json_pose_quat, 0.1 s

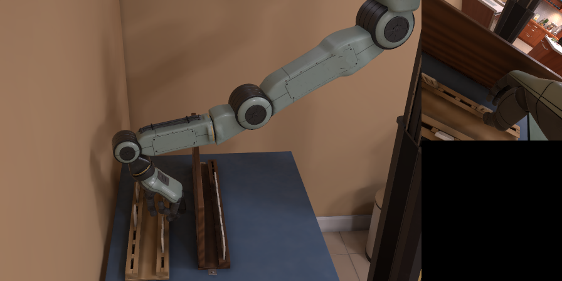R 677 80 104, 18 -10 -98, -98 6 -18, 27, tips 19 33 149, 30 79 150, 8 79 149, -14 49 80. Camera 616 1314 1060, -6 -86 -50, -100 6 0
{"arm": {"position": [0.677, 0.080, 0.104], "rotation": [0.031, -0.680, 0.726, -0.097], "gripper": 0.027, "thumb": [0.019, 0.033, 0.149], "index": [0.030, 0.079, 0.150], "middle": [0.008, 0.079, 0.149], "ring": [-0.014, 0.049, 0.080]}}

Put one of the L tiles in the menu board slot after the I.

{"arm": {"position": [0.677, 0.080, 0.089], "rotation": [0.042, -0.682, 0.722, -0.108], "gripper": 0.018, "thumb": [0.019, 0.038, 0.149], "index": [0.030, 0.075, 0.150], "middle": [0.008, 0.076, 0.149]}}
